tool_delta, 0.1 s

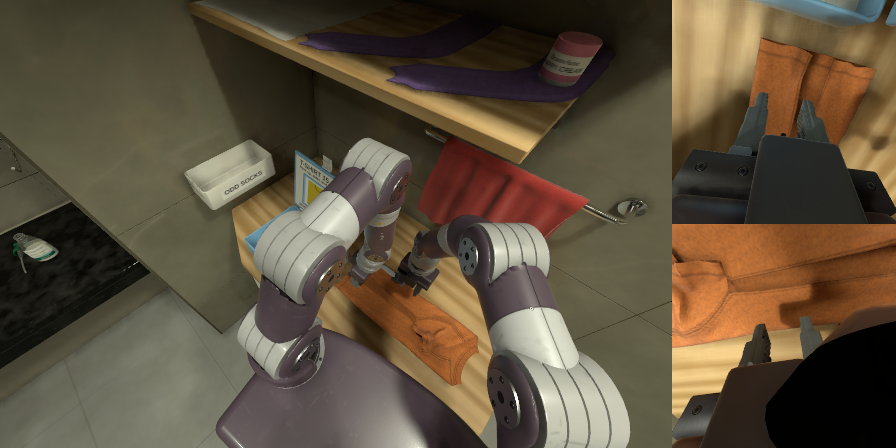R 223 763 355, 0 100 -1, -75 1 66, 35. L 72 763 383, -12 99 12, 65 -1 76, 35. Base. Head 35 52. Camera 1702, 0 79 61, 100 0 0

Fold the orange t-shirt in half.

R480523500500500500500 L500500500500500500500 B500500500
